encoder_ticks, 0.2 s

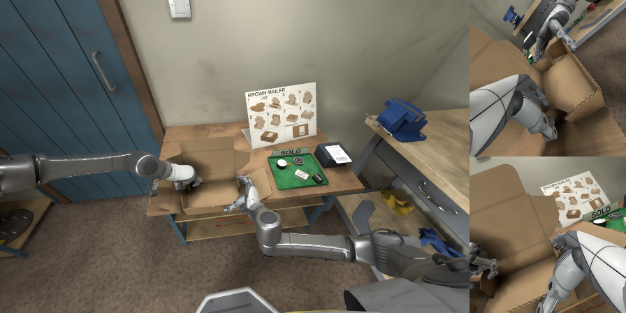R joints 17 40 -70 115 -39 -61 150, 519 -64 57, 49 66 -56, 83 -55 7, 104, tips 7 -24 126, 26 127 126, 6 126 127, -11 126 123. L joints 68 54 -94 92 -80 23 136, 578 107 56, 18 4 -98, -16 99 1, 14, tips 16 -29 122, 18 -72 124, 7 -47 80, -11 -43 71. Torso joints 672. Base. Head -9 46. Camera 132 -13 672, 69 -12 -72, -16 -99 0
2241,2501,1247,3354,1607,1359,3757,104,7,-24,126,26,127,126,6,126,127,-11,126,123,2822,2657,979,3092,1140,2314,3591,14,16,-29,122,18,-72,124,7,-47,80,-11,-43,71,672,0,0,2048,1940,2569

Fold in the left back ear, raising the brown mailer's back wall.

2243,2501,1247,3354,1643,1364,3759,103,8,-23,126,12,112,130,6,126,127,-11,127,123,2800,2679,1047,3084,1268,2423,3413,14,16,-29,122,17,-71,123,7,-47,80,-11,-44,70,672,0,0,2048,1940,2569
